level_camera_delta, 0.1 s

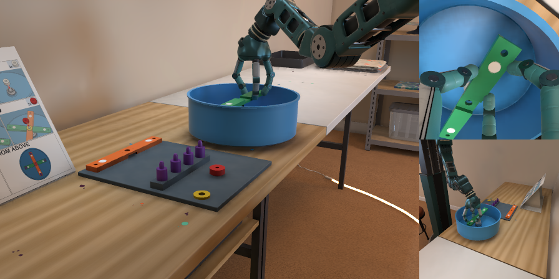R 127 259 1229, 2 100 -1, 87 -2 -49, 48, tips 0 -26 153, 31 18 153, -31 18 153. Base. Camera 370, 0 31 95, 100 -1 0

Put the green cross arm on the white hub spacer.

R500510500500500500485t500516493i498499500m502499500 B500500500
